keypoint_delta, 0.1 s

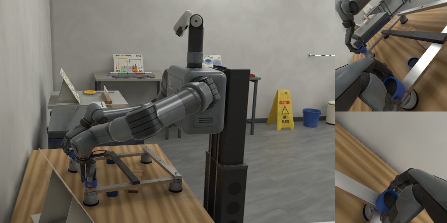R -444 613 1774, 0 100 0, -96 0 -28, 45, tips 16 15 123, 26 78 125, 6 77 125, -15 71 121. L -294 619 1423, 0 100 -1, 11 -1 -99, 44, tips 18 -16 123, 26 -77 124, 6 -76 124, -15 -71 121. Base. Camera 712, 1 22 98, 100 -3 0

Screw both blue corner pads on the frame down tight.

R500503499486500475513500529t501507499i500496499m500497500r500500500 L499501501480500516523500484t500493500i500505500m500502500r500499500 B500500500
